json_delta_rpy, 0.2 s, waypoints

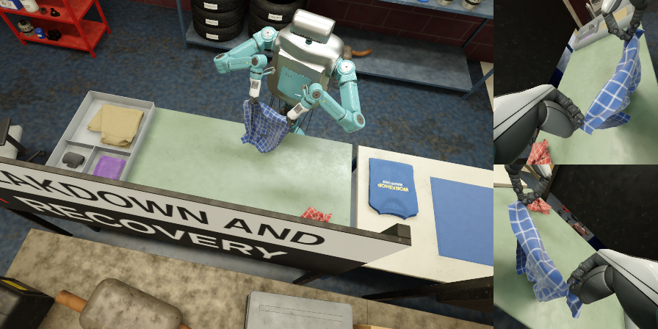R 410 -119 311, -6 -3 -100, 95 29 -7, 0, tips 13 47 121, 22 55 125, 4 55 124. L 428 125 311, -6 3 -100, -90 42 7, 0, tips 17 -48 121, 22 -56 126, 4 -50 123. Base. Camera 1387 332 1585, -42 -20 -89, -51 86 5

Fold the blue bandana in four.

{"right": {"position": {"x": -5.3, "y": -0.5, "z": 16.0}, "rotation": {"roll": -0.1, "pitch": 1.0, "yaw": -0.5}, "thumb": {"thumb_x": 6.2, "thumb_y": 23.6, "thumb_z": -13.2}, "index": {"index_x": -2.9, "index_y": -22.2, "index_z": -11.2}, "middle": {"middle_x": 1.1, "middle_y": -10.9, "middle_z": -5.4}}, "left": {"position": {"x": -5.2, "y": -0.5, "z": 16.0}, "rotation": {"roll": 0.2, "pitch": 0.7, "yaw": 0.5}, "thumb": {"thumb_x": 2.9, "thumb_y": -24.8, "thumb_z": -14.2}, "index": {"index_x": -2.6, "index_y": 23.9, "index_z": -11.6}, "middle": {"middle_x": 0.2, "middle_y": 5.4, "middle_z": -2.9}}, "base": {"forward": 0.1, "left": -0.1, "turn_left": 0.0}}
